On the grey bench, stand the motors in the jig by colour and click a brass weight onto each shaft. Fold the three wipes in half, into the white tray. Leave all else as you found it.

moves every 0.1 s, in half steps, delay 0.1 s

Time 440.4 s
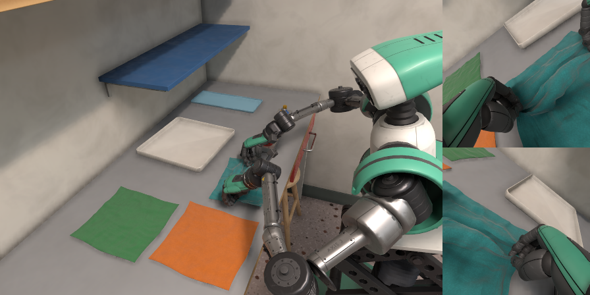C534 R519684495491599493405494532000t515548620i522557625m504556623r488553622l472554610e615644545 L504685447500599511589505455000t516445617i521443624m504444623r487446622l473444609e530646345

R498502502i497471485 Lr500501500
Lt507471477m501513494l500501500
R498502502r500499500
hold
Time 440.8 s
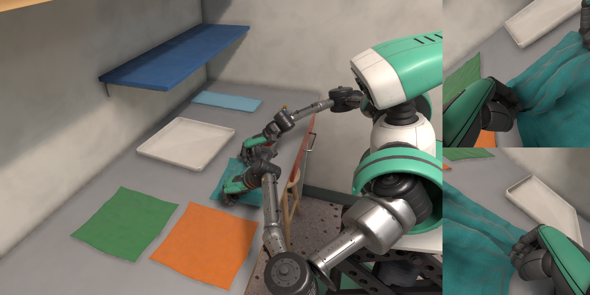C534 R518684496491599493405494532000t515548621i522556625m504555623r488553622l472554610e615644545 L504685447500599511589505455000t515444617i522444624m504445623r487447622l472445609e530646345

Rt508539470 Lt507471477
hold
R500502502
R500500502 L500498500
R500496502 L500496500
R500492502 L500492500
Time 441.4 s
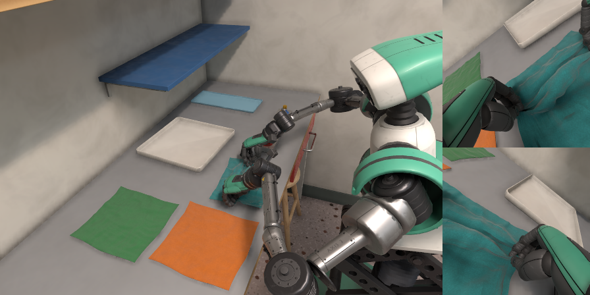C534 R518684496491599493405494532000t515548621i521556625m504555623r488552622l472554610e615644545 L504685447501599511589504455000t516444617i523443624m505445624r487447622l472446609e530646345

R500488500m501488494 L500488500
R500484500 L500484500
R500482498 L500482500
R500480500 L500480500e494486500
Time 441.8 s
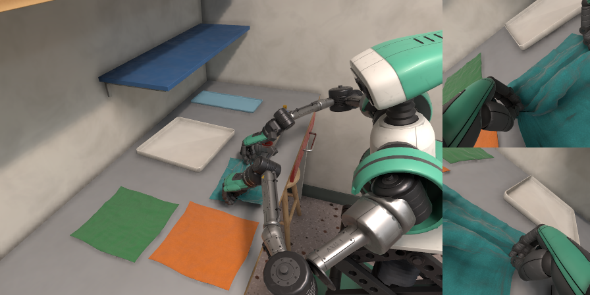C534 R518681496491599493405494532000t515548621i521556625m505556624r488552622l472554610e615643545 L504682447501599511589504455000t516444617i523443624m505445624r487447622l472446609e529645345

R500480500 L500480500
R500480500 L500480500
R500484498 L500482500
R500490498
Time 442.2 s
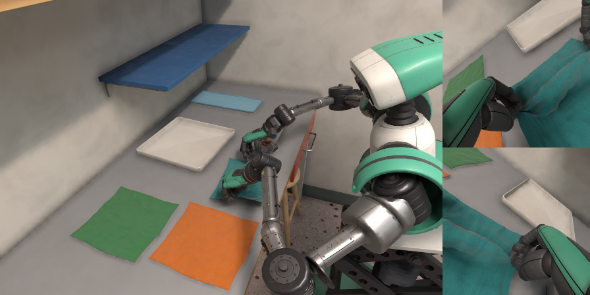C534 R518677496491599493405494532000t515548621i521556625m505556624r488552622l472554610e614642545 L504678447501599511589505455000t516444617i523443624m505445624r487447622l472446609e528643345

R500496500
hold
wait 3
R502494500 L500494500
R502486500500500502500 L498486500500500502500
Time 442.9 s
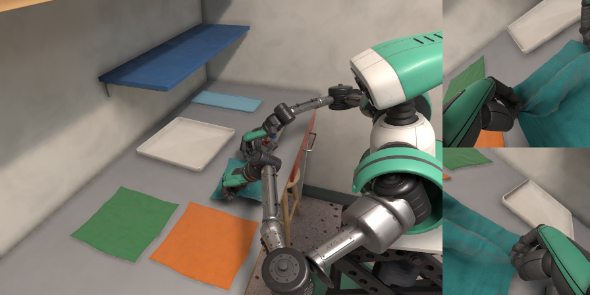C534 R518677496491599493405494532000t515548621i521556625m505556624r488552622l472554610e614641545 L504678447501599511589504455000t516444617i523443624m505445624r487447622l472446609e528643345

R502474498502500504500 L498476500500500504500
R504468498502500504500 L496468500502500506500
R506458498502500504500 L494458502502500506500
R506452498502500506500 L492452501502500506500
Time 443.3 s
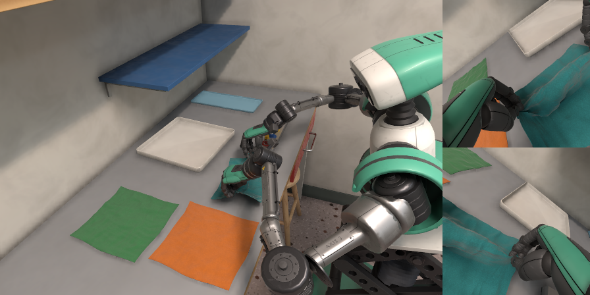C534 R519672496489599494406491532000t515548621i521556625m505556624r488552622l472554610e614640546 L503673447498599512589507455000t516444617i523443624m505445624r487447622l472446609e527641346

R504448498502500506500 L492450503502500506500
R502450498502500506500 L492450503505500508500
R498448502503500508500 L488448505505500510500
R494450502505500512500e496480504 L484452505505500512500
